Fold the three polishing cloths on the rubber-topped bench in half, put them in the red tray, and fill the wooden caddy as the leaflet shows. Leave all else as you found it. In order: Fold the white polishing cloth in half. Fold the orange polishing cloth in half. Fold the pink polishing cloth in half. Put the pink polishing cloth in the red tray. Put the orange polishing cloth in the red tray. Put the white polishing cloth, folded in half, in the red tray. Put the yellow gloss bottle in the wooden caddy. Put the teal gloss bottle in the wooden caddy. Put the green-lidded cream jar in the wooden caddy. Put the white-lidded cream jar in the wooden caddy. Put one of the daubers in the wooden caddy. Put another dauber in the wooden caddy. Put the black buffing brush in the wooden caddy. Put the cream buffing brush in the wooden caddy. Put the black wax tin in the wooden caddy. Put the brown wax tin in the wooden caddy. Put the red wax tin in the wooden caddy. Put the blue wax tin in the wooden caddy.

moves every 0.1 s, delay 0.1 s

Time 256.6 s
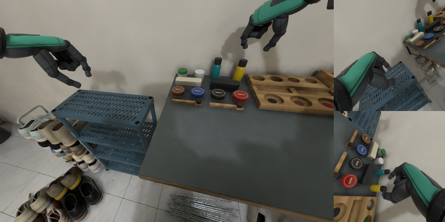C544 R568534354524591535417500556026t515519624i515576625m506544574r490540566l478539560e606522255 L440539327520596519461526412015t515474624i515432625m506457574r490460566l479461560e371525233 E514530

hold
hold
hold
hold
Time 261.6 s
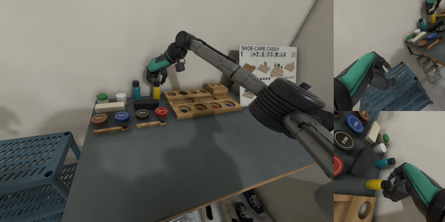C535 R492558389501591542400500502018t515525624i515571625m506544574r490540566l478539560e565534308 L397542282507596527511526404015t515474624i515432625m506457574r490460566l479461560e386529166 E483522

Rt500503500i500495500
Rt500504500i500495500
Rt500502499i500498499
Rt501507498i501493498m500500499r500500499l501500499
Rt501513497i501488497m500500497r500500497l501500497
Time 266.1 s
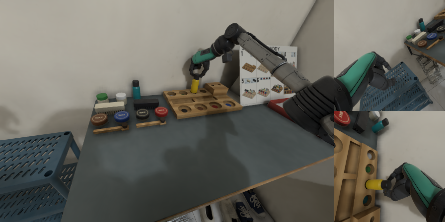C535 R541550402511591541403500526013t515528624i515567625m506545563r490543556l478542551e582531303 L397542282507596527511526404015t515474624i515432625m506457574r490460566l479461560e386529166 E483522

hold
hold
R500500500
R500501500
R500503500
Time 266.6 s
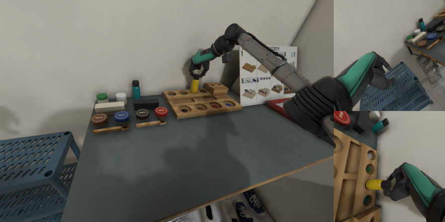C535 R541551402511591541403500526013t515528624i515567625m506545563r490543556l478542551e582531303 L397542282507596527511526404015t515474624i515432625m506457574r490460566l479461560e386529166 E483522

R500503500
R500504500
R500504500
R501504499
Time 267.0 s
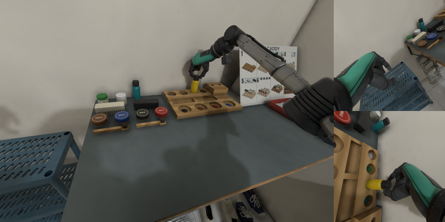C535 R541552402511591541403500526013t515528624i515567625m506545563r490543556l478542551e582532303 L397542282507596527511526404015t515474624i515432625m506457574r490460566l479461560e386529166 E483522

R501504499
R500504499
R499504500
R500503500
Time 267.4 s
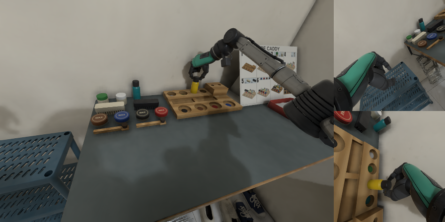C535 R541554402511591541403500526013t515528624i515567625m506545563r490543556l478542551e583532302 L397542282507596527511526404015t515474624i515432625m506457574r490460566l479461560e386529166 E483522

R500502500
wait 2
R500501500t501510497i502489497
R500500500t500504499i500496499
Rt500499500i500501500
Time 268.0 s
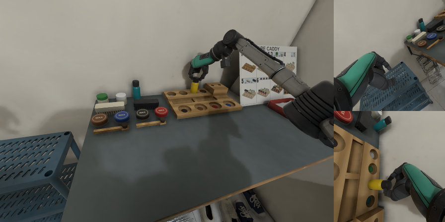C535 R541555402511591541403500526014t514527624i515567625m506545563r490543556l478542551e583533302 L397542282507596527511526404015t515474624i515432625m506457574r490460566l479461560e386529166 E483522

Rt500499500i500502500
Rt500498500i500502500
Rt500498500i500502500
Rt500494500i500505500m500500502r500499501l500499501
Rt501493500i500506500m500499506r500499502
Rm500498507r500498506l500499504
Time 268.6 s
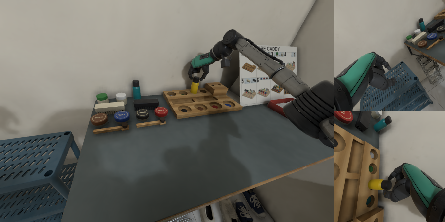C535 R541555402511591541403500526023t514521624i515573625m506544565r490542557l478541551e583533302 L397542282507596527511526404015t515474624i515432625m506457574r490460566l479461560e386529166 E483522

Rm500499507r500499504l500499503
Rm500500506r500498507l501498506
R500496499r500499505l501499504
R501492496l501499504
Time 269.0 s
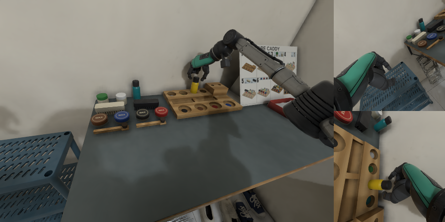C535 R541554402511591541403500526027t515518624i515575625m506543573r490540564l479539557e583533302 L397542282507596527511526404015t515474624i515432625m506457574r490460566l479461560e386529166 E483522

R500485493r500500502
R500480491l500500502
R498479491e504490497
R496483493e502492497
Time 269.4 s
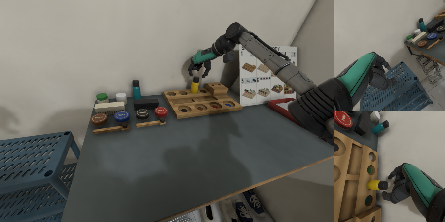C535 R541549399511591541403500526027t515518624i515575625m506543574r490540566l479539559e584531302 L397542282507596527511526404015t515474624i515432625m506457574r490460566l479461560e386529166 E483522

R490489493500498500500e500494499
R481494493500495501500
R471497491500493500500
R460497489500493500500
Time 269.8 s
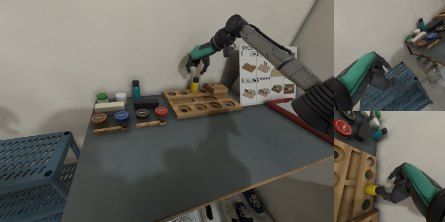C535 R534544396509591542402500521027t515518624i515575625m506543574r490540566l479539560e584529302 L397542282507596527511526404015t515474624i515432625m506457574r490460566l479461560e386529166 E483522

R452497486500493500500
R447498485500493500500
R446499484500492500500e481496506
R448499485500492500500
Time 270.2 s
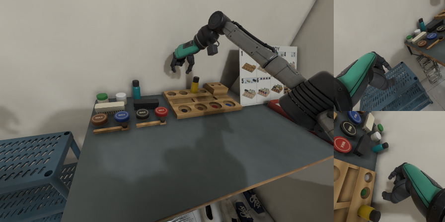C535 R514544390505590542401500511027t515518624i515575625m506543574r490540566l479539560e577528304 L397542282507596527511526404015t515474624i515432625m506457574r490460566l479461560e386529166 E483522

R449499485500492501500
R449501486500491501500
R448503487500490500500
R447505487500489500500
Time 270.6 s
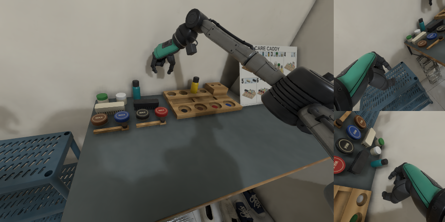C535 R493544385499591542400500499027t515518624i515575625m506543574r490540566l479539560e566528307 L397542282507596527511526404015t515474624i515432625m506457574r490460566l479461560e386529166 E483522

R449506488500489500500e465497503
R455507490500490501500
R465506493500491501500
R477509497500492500500
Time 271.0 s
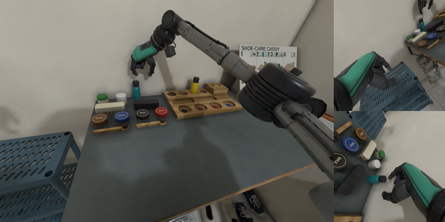C535 R474547381493591541401500484027t515518624i515575625m506543574r490540566l479539560e553528308 L397542282507596527511526404015t515474624i515432625m506457574r490460566l479461560e386529166 E483522

R486509500
R492510503501498500500
R495509503
R497508503
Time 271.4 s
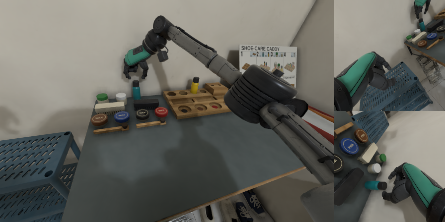C535 R470551382492591542402500480027t515518624i515575625m506543574r490540566l479539560e548529308 L397542282507596527511526404015t515474624i515432625m506457574r490460566l479461560e386529166 E483522

R498505502
hold
hold
hold
R500501500
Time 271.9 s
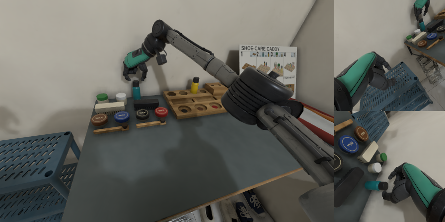C535 R469553382492590542402500480027t515518624i515575625m506543574r490540566l479539560e547530308 L397542282507596527511526404015t515474624i515432625m506457574r490460566l479461560e386529166 E483522

R500503502
R499506503
R499507504
R499508504
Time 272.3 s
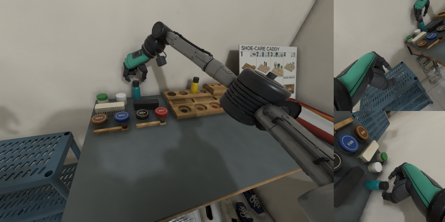C535 R469555383491591542402500480027t515518624i515575625m506543574r490540566l479539560e546531308 L397542282507596527511526404015t515474624i515432625m506457574r490460566l479461560e386529166 E483522

R499507504
R499506503
R499505502
hold
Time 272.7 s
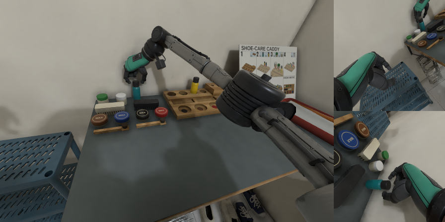C535 R469557385491591542402500480027t515518624i515575625m506543574r490540566l479539560e544532308 L397542282507596527511526404015t515474624i515432625m506457574r490460566l479461560e386529166 E483522

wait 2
Rt500503500i500497500
R500499500t500505500i500495500
hold
Rt500504500i500495500
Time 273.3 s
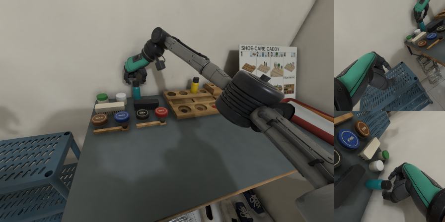C535 R469558385491590542402500480024t515520624i515573625m506543574r490540566l479539560e544532308 L397542282507596527511526404015t515474624i515432625m506457574r490460566l479461560e386529166 E483522

Rt500504500i500495500
Ri500495500
Rt500504500i500495500
Rt500504500i500495500
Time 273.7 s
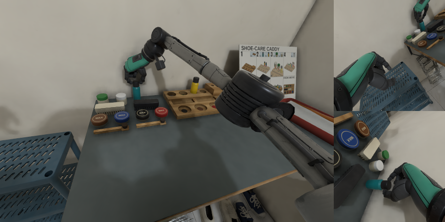C535 R468558385491590542402500480016t515525624i515567626m506543574r490540566l479539560e544532308 L397542282507596527511526404015t515474624i515432625m506457574r490460566l479461560e386529166 E483522

Rt500501500i500497500
Rt500506499i501492498m500500499r500500499l500500499
Rt501512497i502487496m500500497r500500497l501500497
Rt501514496i502486495
Rt501516496i502486496m500500497r500500497
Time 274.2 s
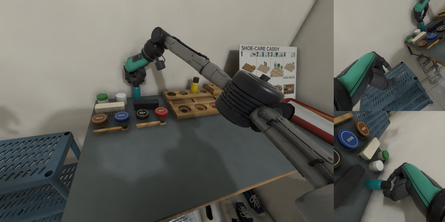C535 R468558385491590542402500480014t515526625i515565625m506544573r490540565l479539559e544532308 L397542282507596527511526404015t515474624i515432625m506457574r490460566l479461560e386529166 E483522

Rm500500497r500500497l501500497
Rm500500497
Ri502485496m500500497r500500497
Rt502515496m500500497r500500497l500500498
hold
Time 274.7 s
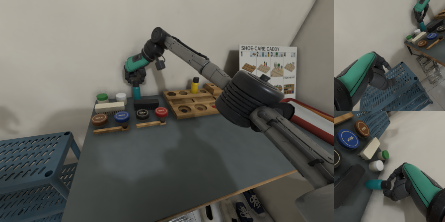C535 R468558385491590542402500480013t515526624i515565625m507544567r491540560l480539554e544532308 L397542282507596527511526404015t515474624i515432625m506457574r490460566l479461560e386529166 E483522

Rm500500497r500501498l500501498
hold
R500498500
R500495500t501515496m500501498r499501499l500501499
R500490500
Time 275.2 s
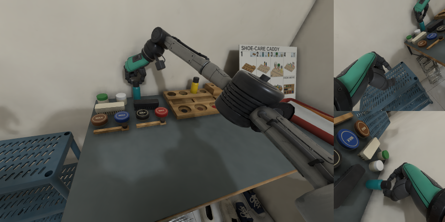C535 R468557385492591542402500480013t515527624i515565626m507544564r491541558l479540552e543531307 L397542282507596527511526404015t515474624i515432625m506457574r490460566l479461560e386529166 E483522

R500486499
R501482498r500501499l500501499
R503479497500501500500
R508478497500503500500
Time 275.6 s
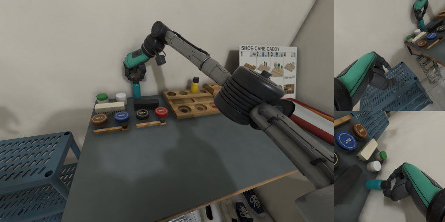C535 R469552384491590542402500480014t515527624i515565626m507545563r490542557l479541551e542528307 L397542282507596527511526404015t515474624i515432625m506457574r490460566l479461560e386529166 E483522

R515479497500504500500
R522482497500505500500
R527488497500506500500e533497502
R532496497499508500500e540500500
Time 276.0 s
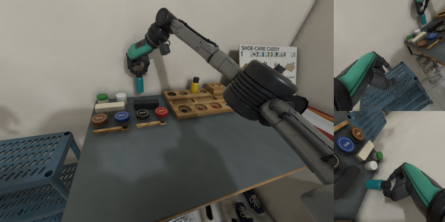C535 R475544383494590542401500486014t515527624i515565626m507545563r490542556l478542551e552526308 L397542282507596527511526404015t515474624i515432625m506457574r490460566l479461560e386529166 E483522

R538500497499510500500
R545500497499511500500
R550499497500511500500
R553500498500511500500
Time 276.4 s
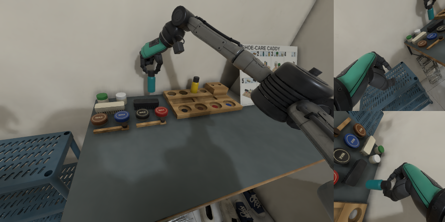C536 R491543382500591542400500500014t515527624i515565626m507545563r490542556l478542551e570527306 L397542282507596527511526404015t515474624i515432625m506457574r490460566l479461560e386529166 E483522

R555500499500511500500e543503487
R554501502499512500500e538501486
R552499504499512500500e532500486
R549501506499511500500e525503489
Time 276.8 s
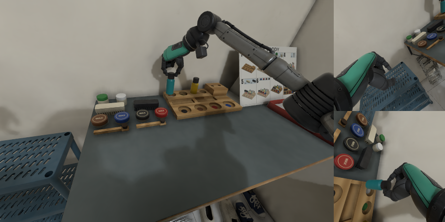C535 R513544382506590542401500516014t515527624i515565626m507545563r490542556l478542551e586529301 L397542282507596527511526404015t515474624i515432625m506457574r490460566l479461560e386529166 E483522

R546499509500510500500e521501489
R544501511500510500500
R543500512500511500500
R542500512500511499500
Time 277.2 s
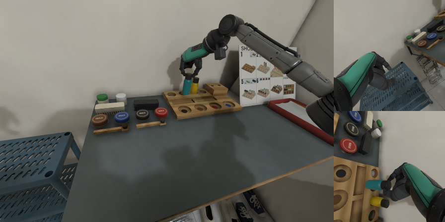C535 R532544386512591541405499530014t515527624i515565626m507545563r490542556l478542551e593530297 L397542282507596527511526404015t515474624i515432625m506457574r490460566l479461560e386529166 E483522

R540500511500510499500
R536500511500510500500
R531500511500509500500
R525500513500508500500
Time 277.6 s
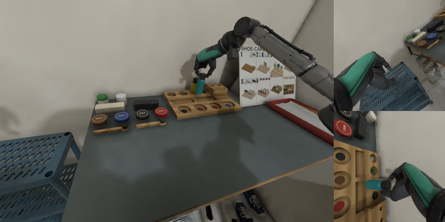C535 R548545391518591538410500544014t515527624i515565626m507545563r490542556l478542551e597531295 L397542282507596527511526404015t515474624i515432625m506457574r490460566l479461560e386529166 E483522

R520501517500506499500
R514502521500506499500
R509502522500505499500
R505502519501504500500e487494507
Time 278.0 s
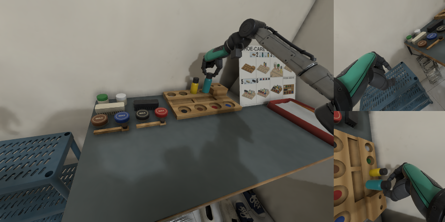C535 R555546398522591536414500551014t515527624i515565626m507545563r490542556l478542551e592530297 L397542282507596527511526404015t515474624i515432625m506457574r490460566l479461560e386529166 E483522

R502503515501503500500
R500505512
R499506511
R498507509
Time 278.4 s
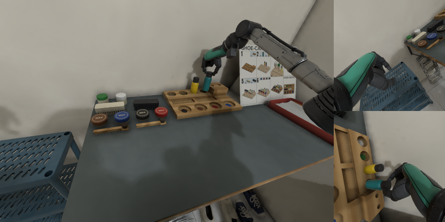C535 R556547404523591535416500554014t515527624i515565626m507545563r490542556l478542551e587529300 L397542282507596527511526404015t515474624i515432625m506457574r490460566l479461560e386529166 E483522

R498506507501501500500
R499503504
hold
hold
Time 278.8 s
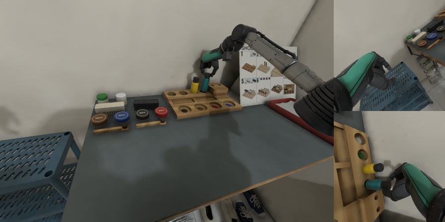C535 R556549406523591536416500555014t515527624i515565626m507545563r490542556l478542551e586529301 L397542282507596527511526404015t515474624i515432625m506457574r490460566l479461560e386529166 E483522

hold
R499501500
R499503500
R499503500
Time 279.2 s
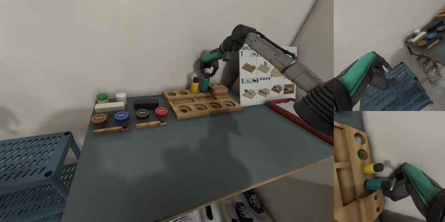C535 R556549406523591536416499555014t515527624i515565626m507545563r490542556l478542551e586529301 L397542282507596527511526404015t515474624i515432625m506457574r490460566l479461560e386529166 E483522

R499503500
hold
hold
R500499500
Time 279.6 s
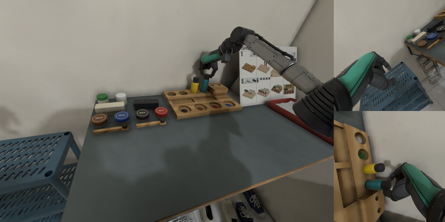C535 R555551406523591536416500555014t515527624i515565626m507545563r490542556l478542551e586530301 L397542282507596527511526404015t515474624i515432625m506457574r490460566l479461560e386529166 E483522

hold
hold
R500500500
R500501500
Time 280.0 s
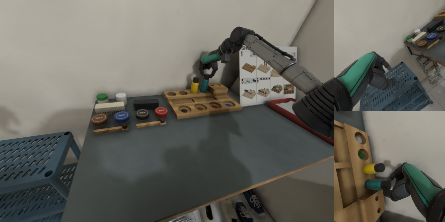C535 R555551406523591536416500555014t515527624i515565626m507545563r490542556l478542551e586530301 L397542282507596527511526404015t515474624i515432625m506457574r490460566l479461560e386529166 E483522

R500503500
R500504499
R500504499
R501504500
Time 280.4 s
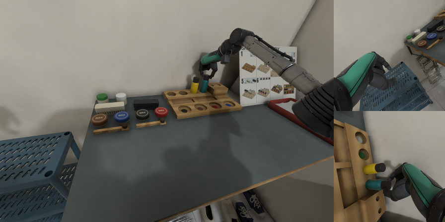C535 R555552406523591536416500555014t515527624i515565626m507545563r490542556l478542551e586530301 L397542282507596527511526404015t515474624i515432625m506457574r490460566l479461560e386529166 E483522

R501504500
R500504500
R500504499
hold
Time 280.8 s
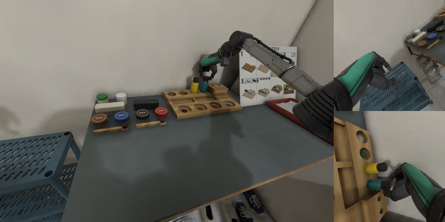C535 R555554407523591536417499555014t515527624i515565626m507545563r490542556l478542551e587531300 L397542282507596527511526404015t515474624i515432625m506457574r490460566l479461560e386529166 E483522

R500501500
R500501500
hold
hold
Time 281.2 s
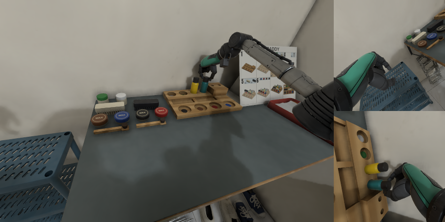C535 R555555407523590536416499555014t514526624i515565626m507545563r490542556l478542551e587532301 L397542282507596527511526404015t515474624i515432625m506457574r490460566l479461560e386529166 E483522

R500500500t500507498i501492498
Rt501500500i500499500
Rt500499500i500501500
Rt500499500i500502500
Rt500498500i500502500
Rt500497500i500503500
R500499500t500493500i500508500m500499504r500499504l500499503
Rt500495500i500506500m500499506
Rt500497500m500500506r500497504l501498506
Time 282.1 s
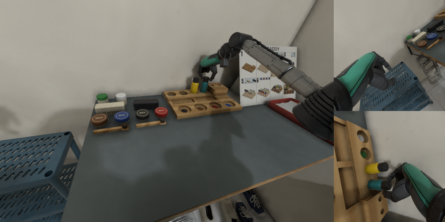C535 R555555406523591536416500555023t514520624i515572626m507544565r490541558l478541552e587531300 L397542282507596527511526404015t515474624i515432625m506457574r490460566l479461560e386529166 E483522

Rm500500506r500499505
Rm499500506l500500503
R500497499t501496500i501504500r500501503l500500502
R500491498t501492500i500509500r500500502l500500502
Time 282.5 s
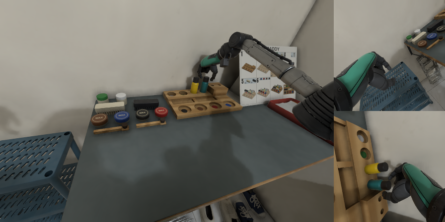C535 R555555407523591536416500555026t514519624i515574626m506544573r490540564l479540557e587531301 L397542282507596527511526404015t515474624i515432625m506457574r490460566l479461560e386529166 E483522

R499484496m500500501r500500502
R497478494
R495478492l500499501
R493482491
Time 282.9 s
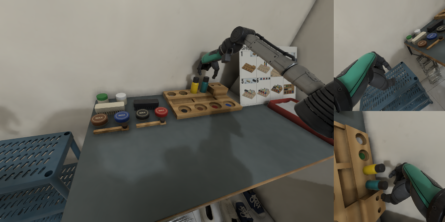C535 R554548405523590536416499555037t515511624i515583626m506544574r490540566l479540559e587529300 L397542282507596527511526404015t515474624i515432625m506457574r490460566l479461560e386529166 E483522

R487489487499499500500
R478493483499497500500
R468495478500495500500e508498495
R458497474500495500500
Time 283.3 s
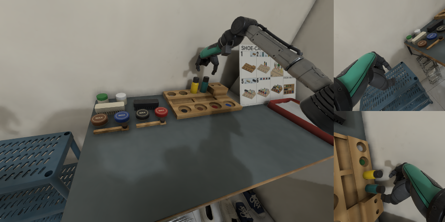C535 R548544399522591536415500553038t515511624i515583626m506544574r490540566l478539560e589528299 L397542282507596527511526404015t515474624i515432625m506457574r490460566l479461560e386529166 E483522

R452497473500495500500
R448500475499495500500
R448500479499495500500
R448501482499495500500e485496506
